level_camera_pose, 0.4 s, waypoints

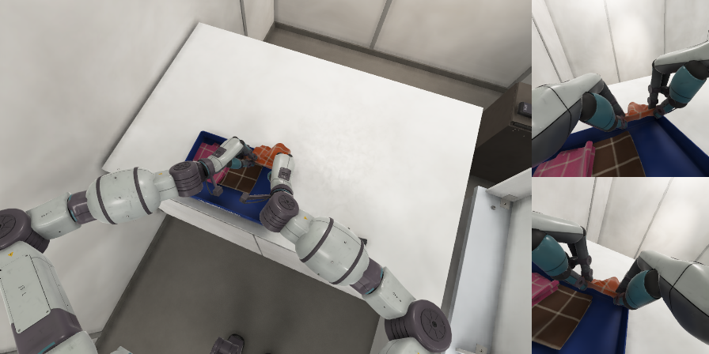R -2 930 386, -12 92 37, 35 -31 88, 0, tips 21 48 155, 25 68 156, 9 56 78. L -87 929 423, 53 84 14, -35 37 -86, 0, tips 21 -46 155, 25 -66 155, 9 -56 79. Base. Camera 1847, -4 93 36, 100 4 0
R500732347488592537535469588000t500500500i500500500m500500500 L478732356553584514465537414000t500500500i500500500m500500500 B500500500

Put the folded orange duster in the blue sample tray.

R497735339488593536536470589000t501520493i503481493 L475734348553584513464535413000t502477493i503517493
